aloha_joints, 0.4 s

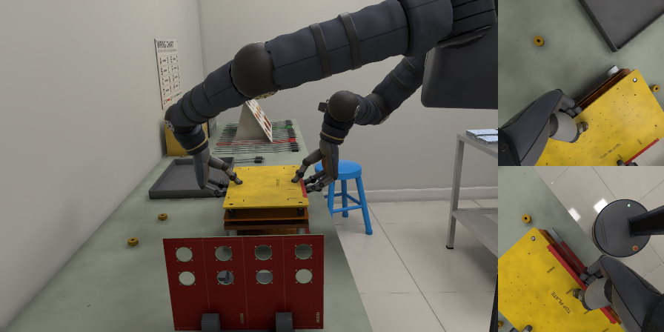R joints 42 6 -83 107 25 -98 -131, 401 98 105, 69 45 -57, -38 -44 -81, 0, tips 16 37 123, 21 55 126, 3 51 124, -12 49 121, -28 48 109. L joints 75 29 -99 53 113 -78 44, 543 172 106, -74 -47 -49, -50 -12 86, 0, tips 15 -40 123, 21 -54 125, 5 -52 125, -13 -51 121, -28 -54 110. Torso joints 764. Base. Camera 17 994 448, 49 -82 -29, -87 -49 -5
[1.303, 0.507, -1.729, 0.924, 1.969, -1.362, 0.768, 0.00, 0.015, -0.040, 0.123, 0.021, -0.054, 0.125, 0.005, -0.052, 0.125, -0.013, -0.051, 0.121, -0.028, -0.054, 0.110, 0.739, 0.098, -1.441, 1.862, 0.431, -1.705, -2.289, 0.00, 0.016, 0.037, 0.123, 0.021, 0.055, 0.126, 0.003, 0.051, 0.124, -0.012, 0.049, 0.121, -0.028, 0.048, 0.109, 0.764, 0.000, 0.000, 0.000]

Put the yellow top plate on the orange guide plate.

[1.303, 0.511, -1.739, 0.950, 1.941, -1.329, 0.791, 0.00, 0.016, -0.078, 0.101, 0.018, -0.025, 0.109, 0.005, -0.047, 0.122, -0.012, -0.046, 0.119, -0.024, -0.047, 0.108, 0.739, 0.093, -1.437, 1.847, 0.447, -1.707, -2.296, 0.00, 0.018, 0.076, 0.100, 0.018, 0.026, 0.111, 0.004, 0.042, 0.119, -0.011, 0.042, 0.117, -0.027, 0.048, 0.109, 0.764, 0.000, 0.000, 0.000]
